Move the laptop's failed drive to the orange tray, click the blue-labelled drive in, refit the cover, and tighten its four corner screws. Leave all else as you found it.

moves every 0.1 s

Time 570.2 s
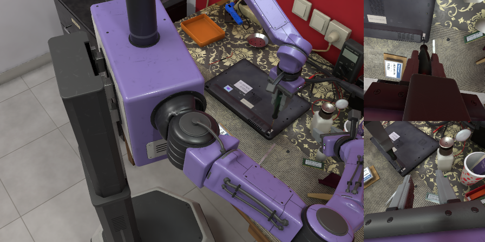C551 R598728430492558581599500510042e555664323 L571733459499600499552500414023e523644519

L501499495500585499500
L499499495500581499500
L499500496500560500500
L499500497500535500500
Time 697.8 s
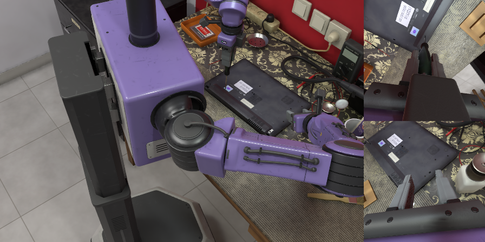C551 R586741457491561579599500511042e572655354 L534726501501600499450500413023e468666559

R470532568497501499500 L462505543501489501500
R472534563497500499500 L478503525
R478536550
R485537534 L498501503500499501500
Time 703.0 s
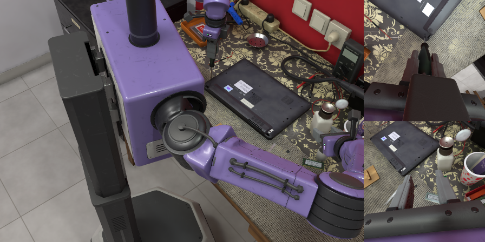C551 R598728430492558581599500510042e561648331 L522730515499600500461500408023e452663560

L499510500
L500507500
L500506499
L500505499
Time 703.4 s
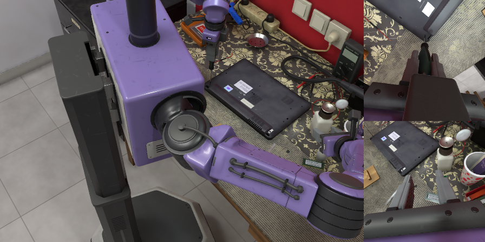C551 R598728430492558581599500510042e561648331 L522732515500600500461500408023e452664560

hold
L500502500
hold
hold
hold
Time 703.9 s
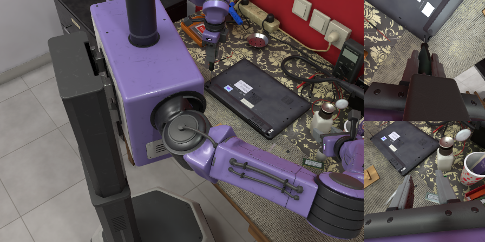C551 R598728430492558581599500510042e561648331 L522733515500600500461500408023e453664560

L500501500500504500500
L500501500500525500500
L500501500500549500500
L500502500499569500500
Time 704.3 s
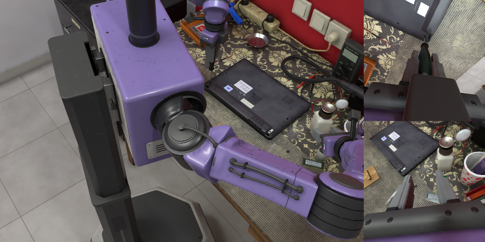C551 R598728430492558581599500510042e561648331 L522733515500600500444500417023e453664560

L500502500499579500500
L500502500500582500500e499501500
L500502500500583500500
L500502500500584500500
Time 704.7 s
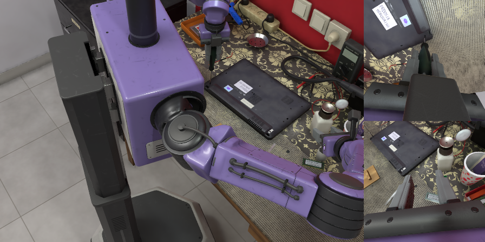C551 R598728430492558581599500510042e561648331 L522733515500600500401500487023e453663560

L500502500500584500500
L500502500500585500500
L500502500500584500500
L500502500500584499500
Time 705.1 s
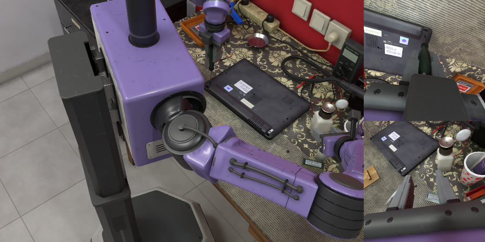C551 R598728430492558581599500510042e561648331 L522733514499600500435500576023e453663560

L500502500500584499500
L500502500499585499500
L500502500500585500500e499501500
L500502500500585500500
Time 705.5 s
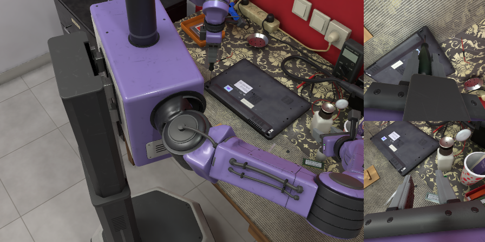C551 R598728430492558581599500510042e561648331 L522733514500600500519500598023e453662560

L499502500500584500500
L499502501499584500500
L499502501499584499500
L500502501499584500500
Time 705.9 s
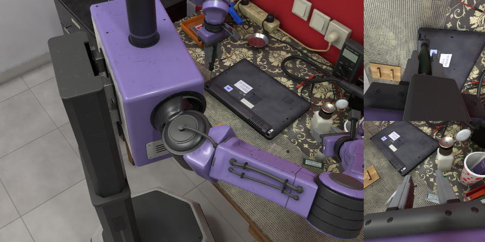C551 R598728430492558581599500510042e561648331 L522733514500600500588500547023e453662560

L500502501500585500500
L500502501500585500500
L500502501500585499500
L500502501499584499500e498500499
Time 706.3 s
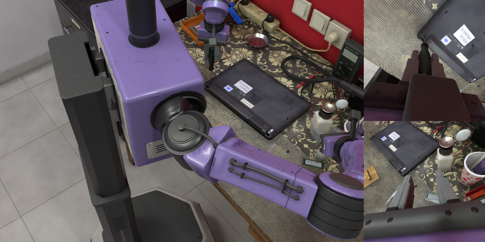C551 R598728430492558581599500510042e561648331 L522733515500600500592500461023e453661560

L500502501499584499500
L501502501500584500500
L501502500500580500500
L501502500500560500500
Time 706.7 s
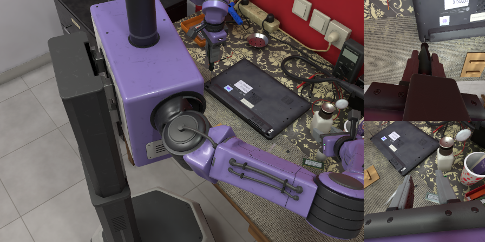C551 R598728430492558581599500510042e560648331 L522733515500600500529500404023e453661560

hold
hold
hold
hold
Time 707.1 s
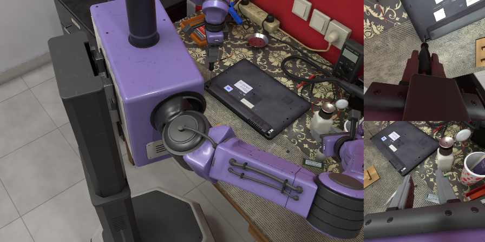C551 R598728430492558581599500510042e560648331 L522733515500600500509500400023e453660560

hold
L500499500
L500497500499497500500
L500496500499476500500
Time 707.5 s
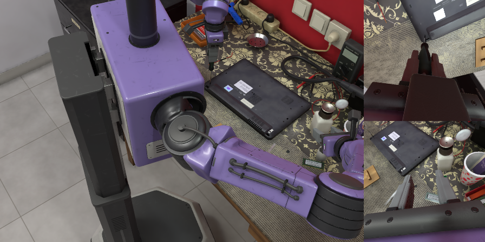C551 R598728430492558581599500510042e560648331 L522733515500600500510500401023e453660560

L500496500500451500500
L500498499500431500500
Re500500499 L500499499500421500500e499504500
L500500499500418500500
